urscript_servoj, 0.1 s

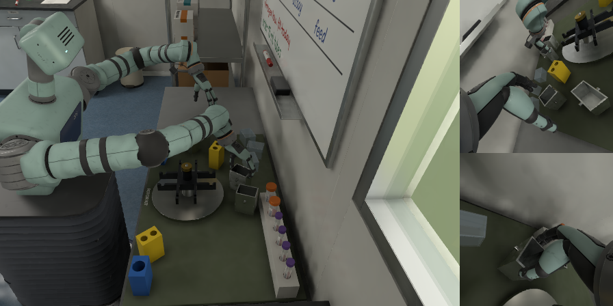R joints 110 23 -92 61 -143 99 -110, 668 -23 96, 0 0 -100, 82 -57 0, 59, tips 13 4 104, 18 76 105, 3 76 105. L joints 65 79 -29 106 120 -85 21, 541 262 199, 0 -1 -100, -71 71 0, 79, tips 13 6 104, 18 -85 105, 3 -85 106. Torso joints 156. Base. Camera 549 -839 801, 7 79 -61, 100 -6 4
servoj([1.9213, 0.4018, -1.6050, 1.0654, -2.4906, 1.7262, -1.9200]) # right
rq_move(69) # right
set_thumb([0.013, 0.004, 0.104]) # right
set_index([0.018, 0.076, 0.105]) # right
set_middle([0.003, 0.076, 0.105]) # right
servoj([1.1281, 1.3809, -0.4980, 1.8525, 2.0930, -1.4781, 0.3741]) # left
rq_move(5) # left
set_thumb([0.013, 0.006, 0.104]) # left
set_index([0.018, -0.085, 0.105]) # left
set_middle([0.003, -0.085, 0.106]) # left
set_torso([0.156])
set_base([0.000, 0.000, 0.0000])

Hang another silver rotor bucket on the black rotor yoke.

servoj([1.9326, 0.4149, -1.6026, 1.0823, -2.4842, 1.7259, -1.9343]) # right
rq_move(117) # right
set_thumb([0.014, 0.025, 0.103]) # right
set_index([0.017, 0.063, 0.105]) # right
set_middle([0.003, 0.068, 0.104]) # right
servoj([1.1175, 1.3862, -0.4966, 1.8771, 2.0821, -1.4655, 0.3871]) # left
rq_move(6) # left
